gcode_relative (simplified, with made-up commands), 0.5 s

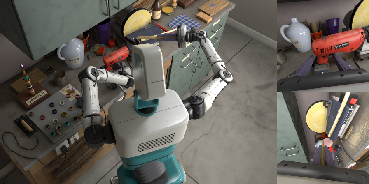R 644 -312 220, 54 81 -24, -34 -6 -94, 13. L 650 15 70, 91 21 -35, 22 -98 0, 80. Base. Camera -634 314 1436, 58 -23 -78, -34 -94 2

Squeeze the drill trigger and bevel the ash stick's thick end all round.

T1 G91 G1 X-1.4 Y5.3 Z-0.7 A-13.9 B-18.3 C8.0 S0.0
